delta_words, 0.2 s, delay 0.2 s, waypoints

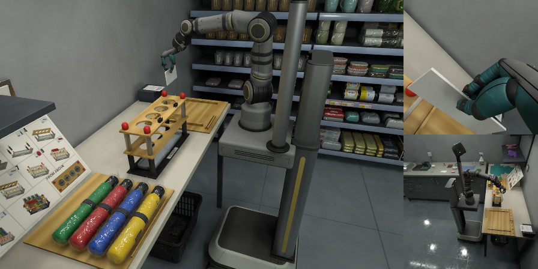R -157 373 1217, 0 100 1, -94 0 34, 1, tips 14 30 104, 18 42 105, 4 46 105. Base. Camera 1524, -1 51 86, 100 2 0

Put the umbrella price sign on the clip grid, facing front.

R right 1 tipaway 0 close 1t502508497i499493497m500499500 B510500533
